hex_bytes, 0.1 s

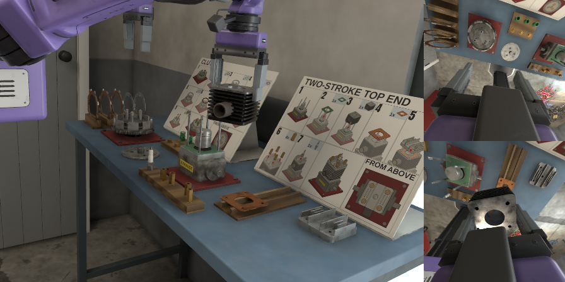R 60 121 806, 0 100 0, 89 0 -46, 85. L -218 67 1183, 0 100 0, 61 0 -79, 94. Base. Camera 371, 2 28 96, 100 -8 0

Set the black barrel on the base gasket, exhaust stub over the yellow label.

89270E7A28017F58E5371800800800800800800000800800800
